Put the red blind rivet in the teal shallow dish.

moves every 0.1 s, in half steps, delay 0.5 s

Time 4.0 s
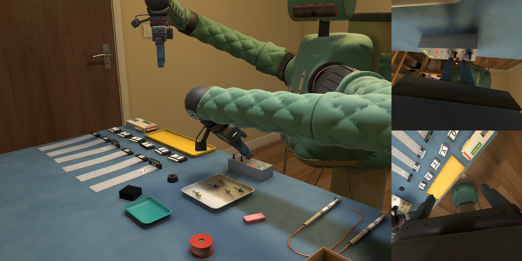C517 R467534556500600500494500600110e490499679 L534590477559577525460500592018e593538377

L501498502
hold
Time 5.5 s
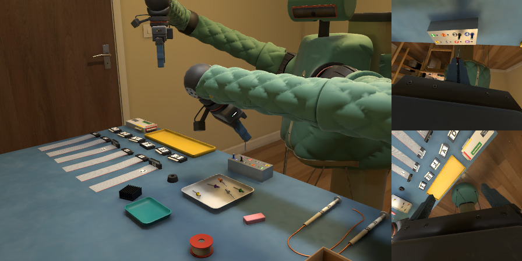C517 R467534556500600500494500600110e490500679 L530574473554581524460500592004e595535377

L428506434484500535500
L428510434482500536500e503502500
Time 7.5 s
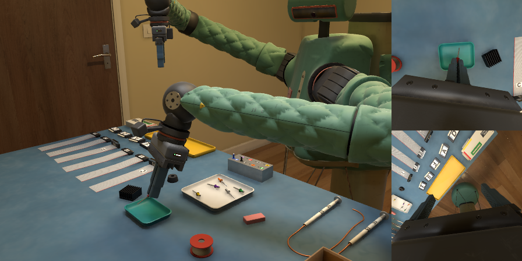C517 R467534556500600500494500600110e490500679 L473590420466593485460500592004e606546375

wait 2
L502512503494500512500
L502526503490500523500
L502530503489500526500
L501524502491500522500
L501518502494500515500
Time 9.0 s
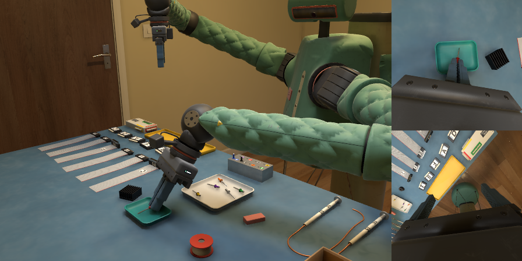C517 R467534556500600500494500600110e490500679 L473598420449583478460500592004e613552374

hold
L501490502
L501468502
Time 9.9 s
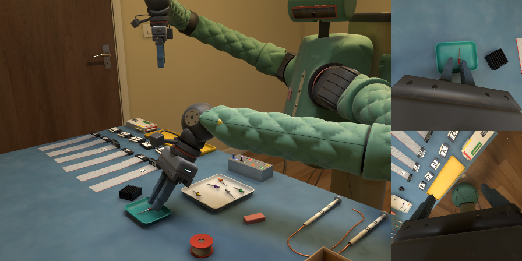C517 R467534556500600500494500600110e490500679 L473594420449583477460500592029e613552374

L505476504
hold
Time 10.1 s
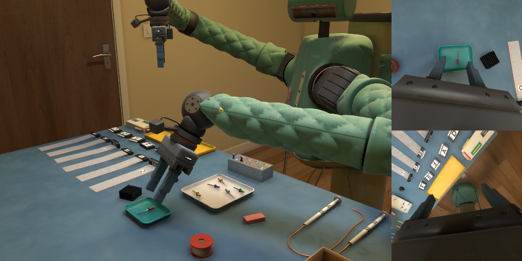C517 R467534556500600500494500600110e490500679 L474585420449583477460500592051e613551374

hold
hold
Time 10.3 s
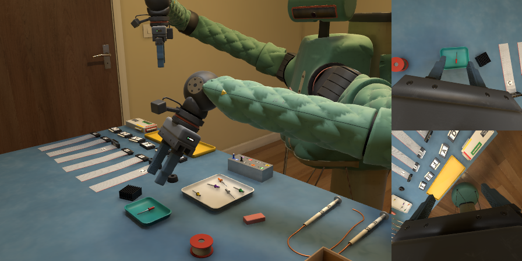C517 R467534556500600500494500600110e490500679 L476575421449583477460500592051e613550375

hold
hold
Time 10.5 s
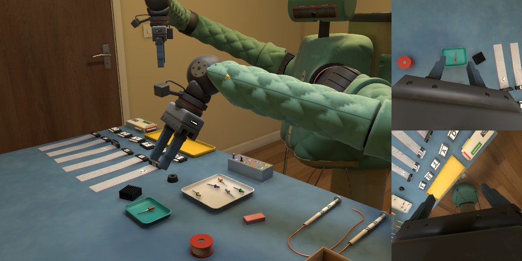C517 R467534556500600500494500600110e490500679 L477570422449583477460500592051e613549375

hold
hold
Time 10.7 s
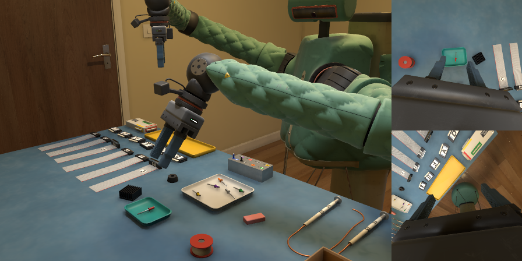C517 R467534556500600500494500600110e490500679 L477570422449583477460500592051e613549375

hold
hold
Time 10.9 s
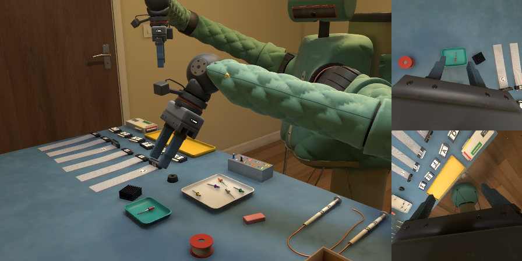C517 R467534556500600500494500600110e490500679 L477570422449583477460500592051e613549375

hold
hold
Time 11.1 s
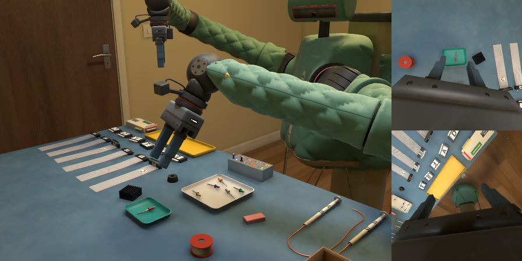C517 R467534556500600500494500600110e490500679 L477570422449583477460500592051e613549375

hold
hold
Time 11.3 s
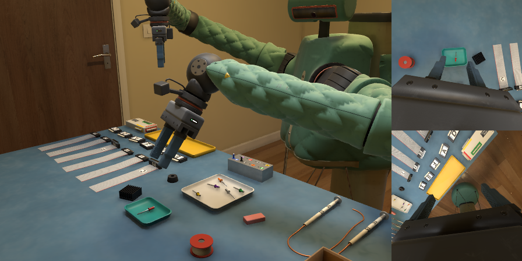C517 R467534556500600500494500600110e490500679 L477570422449583477460500592051e613549375

hold
hold
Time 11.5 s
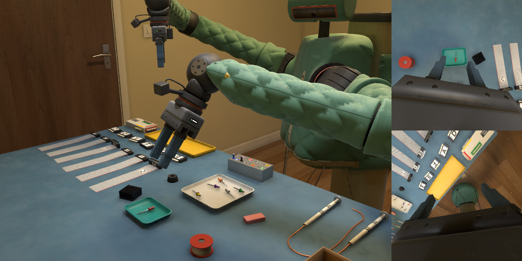C517 R467534556500600500494500600110e490500679 L477570422449583477460500592051e613549375

done
